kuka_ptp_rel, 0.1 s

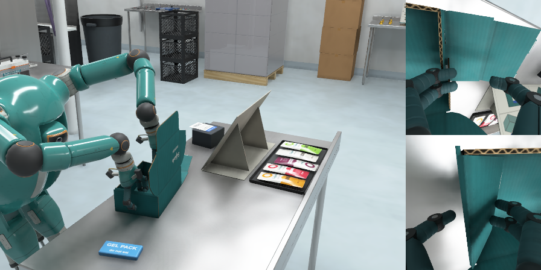R joints 93 61 -76 106 81 -68 -21, 515 -128 44, 18 17 -97, 1 98 18, 57, tips 0 -36 134, 12 43 144, -12 32 132. L joints 123 46 -109 99 89 -74 -13, 529 140 78, 21 28 -93, -3 96 28, 48, tips 0 33 130, 12 -32 130, -12 -32 130. Torso joints 438. Base. Camera 1009 -1302 797, -21 90 -37, 97 23 1

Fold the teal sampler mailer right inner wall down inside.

R: PTP_REL {A1 0.43, A2 -1.10, A3 -0.77, A4 -0.58, A5 -0.93, A6 -1.37, A7 0.69}
R: GRIP(55.8)
R: SET_thumb({thumb_x 0.0, thumb_y 1.1, thumb_z -1.5})
L: GRIP(51.0)
